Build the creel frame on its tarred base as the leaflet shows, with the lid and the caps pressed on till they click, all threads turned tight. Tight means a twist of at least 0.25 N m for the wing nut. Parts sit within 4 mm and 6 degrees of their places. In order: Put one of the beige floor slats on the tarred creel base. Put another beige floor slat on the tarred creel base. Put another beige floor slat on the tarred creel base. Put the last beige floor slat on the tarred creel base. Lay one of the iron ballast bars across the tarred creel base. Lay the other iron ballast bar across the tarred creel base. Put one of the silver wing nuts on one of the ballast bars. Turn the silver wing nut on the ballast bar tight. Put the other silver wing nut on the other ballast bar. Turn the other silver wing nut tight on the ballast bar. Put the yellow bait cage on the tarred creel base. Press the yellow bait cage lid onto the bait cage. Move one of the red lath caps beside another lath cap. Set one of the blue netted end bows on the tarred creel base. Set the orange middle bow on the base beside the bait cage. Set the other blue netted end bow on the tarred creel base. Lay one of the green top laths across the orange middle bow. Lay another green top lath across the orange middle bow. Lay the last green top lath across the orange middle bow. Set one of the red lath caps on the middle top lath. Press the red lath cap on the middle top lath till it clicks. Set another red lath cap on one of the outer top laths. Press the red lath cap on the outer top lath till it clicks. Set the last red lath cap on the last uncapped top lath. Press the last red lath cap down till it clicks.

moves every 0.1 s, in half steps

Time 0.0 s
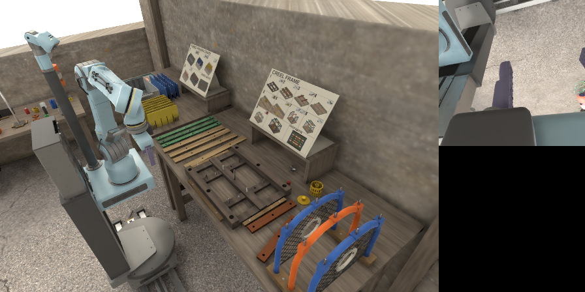C537 R422639429500600499553500415072e369587492

R500500500500500500477
R503506510
R508514523
R515526544
R520538564
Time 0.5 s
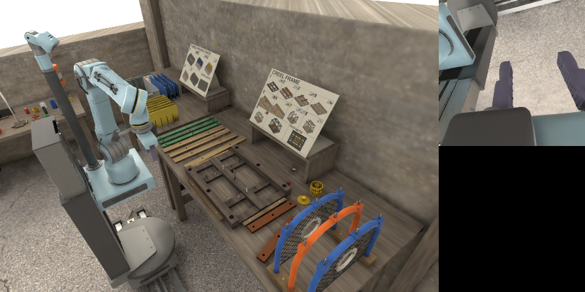C537 R424643437500600499553500415049e368586494

R524546577
R527550583
R530554590
R530554590
R530552588
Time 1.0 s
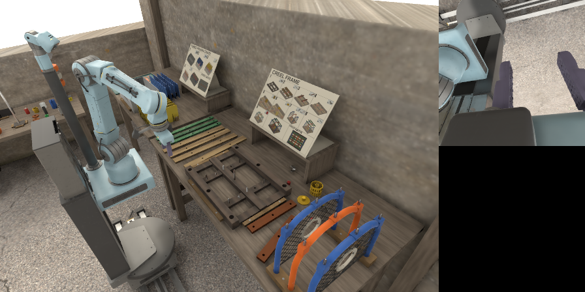C537 R432657460500600499553499415049e365585500

R530550588
R528550589
R528552589
R530552590
R530550590
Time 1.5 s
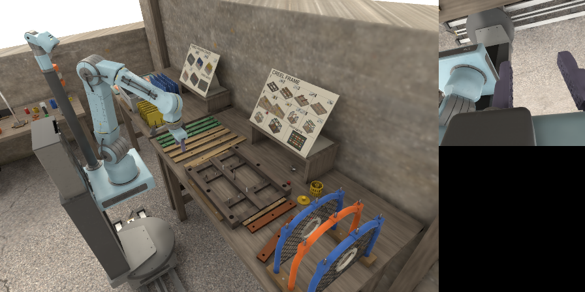C537 R441671485500600499553499415049e368585502

R530550590
R530548588
R530548590
R530548592
R530548588
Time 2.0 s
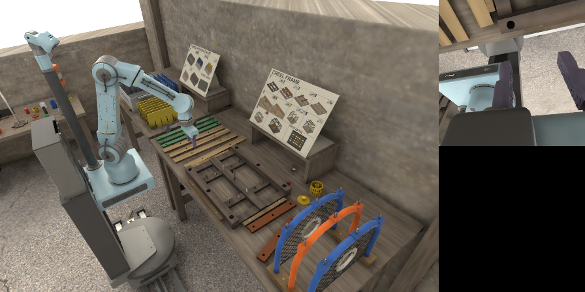C537 R449685510500600499553499415049e380588504

R530548590
R530548592
R530548592500500500500
R530548592e567530526
R530546588
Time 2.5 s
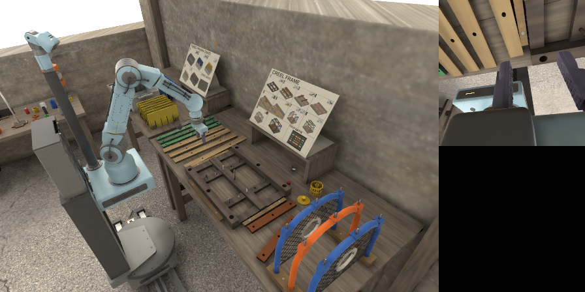C537 R457698535500600499553500415049e398594511

R530546588
R528548593
R528550591
R530550587
R530552587
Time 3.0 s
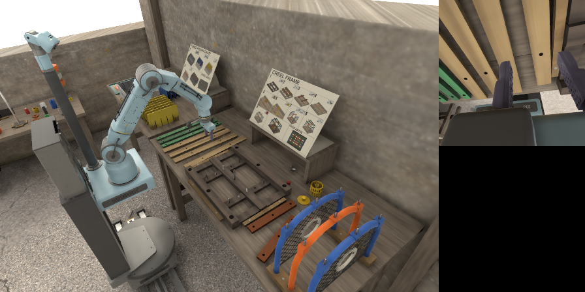C537 R466712560500600500553500415049e414606524

R528558587
R523564573
R519570556
R511564535
R504546514
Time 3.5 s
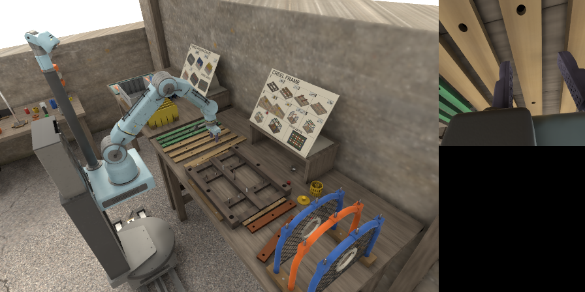C537 R471729576500600500553500415049e425621538

R502526502
R502510500
hold
hold
R500512502
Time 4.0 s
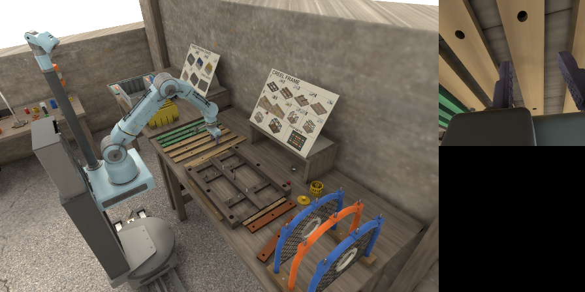C537 R471732576500600500553500415049e427623539

R501524506500502502500
R501526506
R500522502
R500514498
R503504495
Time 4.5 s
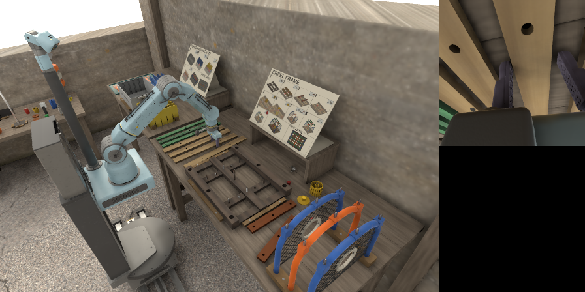C537 R471737576499600500552500415049e429626541

hold
hold
R500500500500500500460
R500500500500500500460
R500500500500500500460
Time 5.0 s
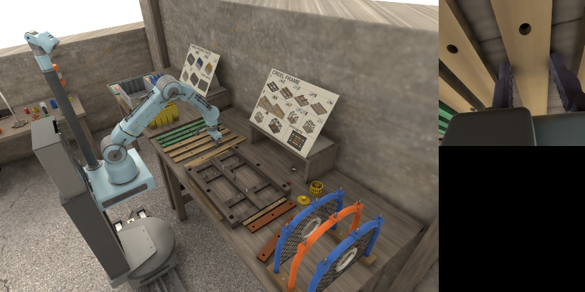C537 R472737576499600500552500415040e429626540

R500500500500500500490
R500500500500500500490
R500500500500500500490
hold
hold
R500484500
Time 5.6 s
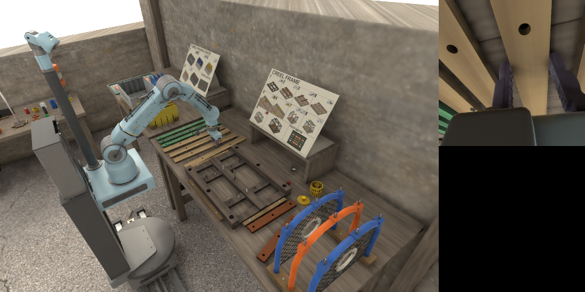C537 R472737576499600500552500415039e429626540

R501464496
R509444480500506500500
R520434460500516500500
R531446441500526500500
R538464429500532500500
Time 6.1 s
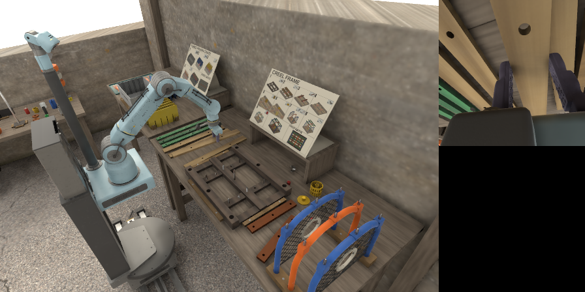C537 R475724570500600500545500411039e425619534

R541480427500536500500
R539486427500536500500
R541490427500536500500
R541492425500536500500
R539494425498536500500
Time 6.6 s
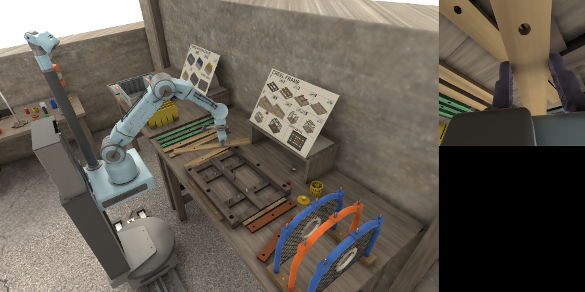C537 R486720549500600501512501401039e427618525

R539496427498536500500
R541496427500536500500
R541494425500538500500
R541494425500536500500
R539496427500536500500e519518465
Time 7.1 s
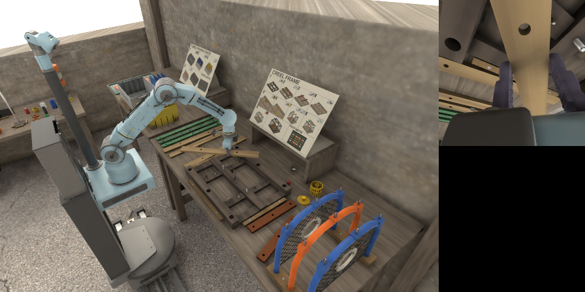C537 R498718527500600500474500404039e431621517

R539496425500536500500
R541494425500536500500
R540494429500536500500
R541496425500536500500
R539498427500536500500
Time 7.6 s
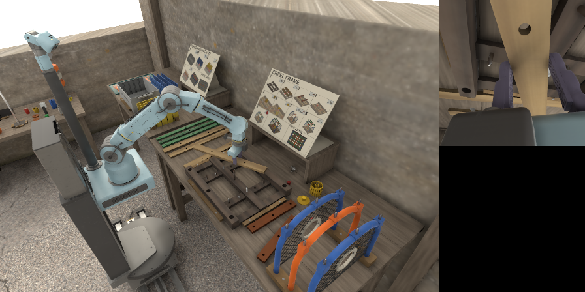C537 R509717506501600500442500419039e437627509

R539500427500536500500
R539504427500536500500
R539512425500536500500
R536532434500528500500
R530550447500520500500
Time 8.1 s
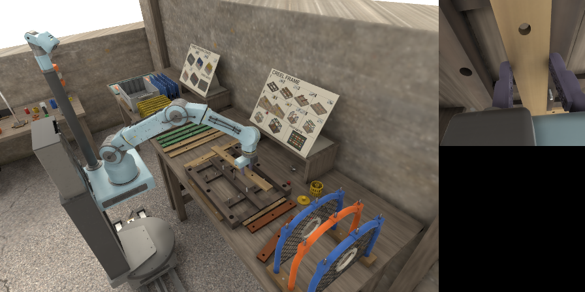C537 R520720486501600500419500442039e445640500

R517550469
R505536491500502500500
R500516502
R500506502
hold
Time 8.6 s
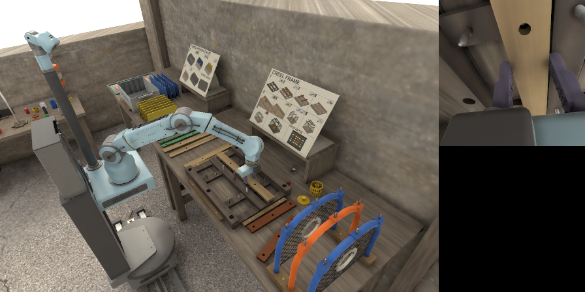C537 R522729482501600500416500446039e448647498

hold
R500504502502502500500
R500508502
R500512502
R498512500
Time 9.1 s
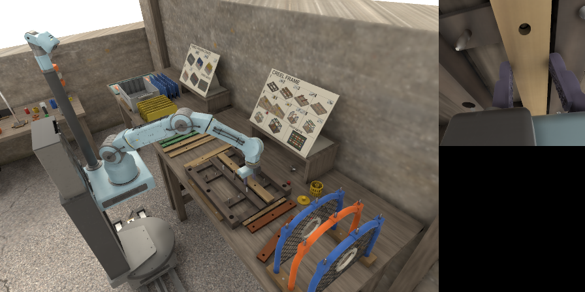C537 R522731482501600500416501446039e448648498

R498508500
R500502500
hold
hold
R500500500500500500510
R500500500500500500508
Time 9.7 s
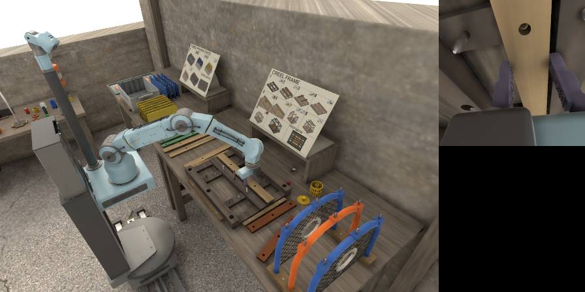C537 R522732482501600500416501446039e448649498

hold
hold
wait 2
R502500502
hold
hold
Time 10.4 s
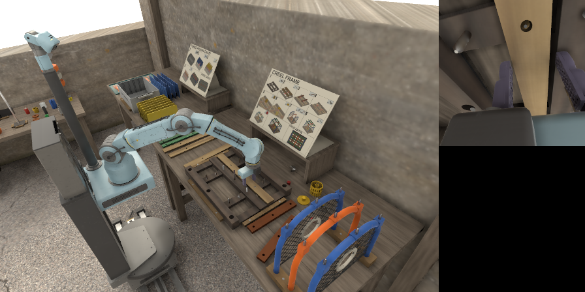C537 R522732483501600500416501446047e449649498

hold
R500484500
R500464502
R499446518500498500500
R498442541500492502503
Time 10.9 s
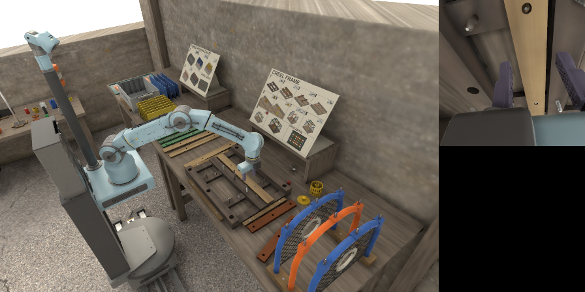C537 R522723486501600501416501445047e447645499

R492458568500480500500
R487484587500472500500
R480496596500466500500
R476502591500464500500
R471504587500464500500
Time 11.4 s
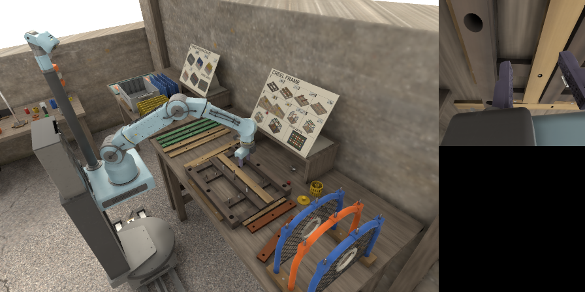C537 R517719509500600501436501424050e443637510

R471506587500464500500
R467506588500464500500
R462504585500464500500
R460504585500464500500e482478527
R460502583500466500500e484480527
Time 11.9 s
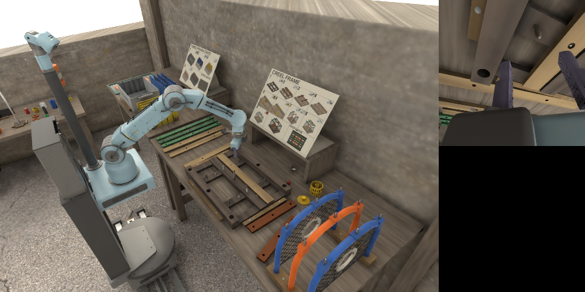C537 R508721533500600501466501406050e438630520

R456502582500464502500
R454500582500464500500
R454500580502466500500
R449498579500464500500
R449498577500464500500
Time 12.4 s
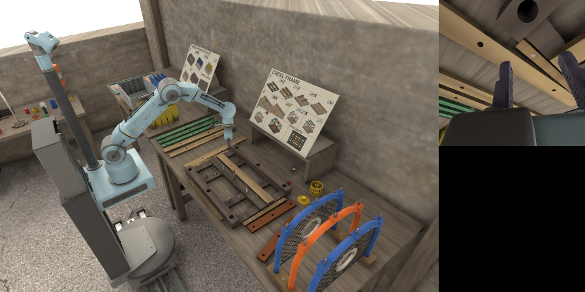C537 R495721555500600501500501400050e432625529

R447496575500464500500
R445496573500466500500
R441494574500464500500
R438496570500464500500
R437498566500466500500
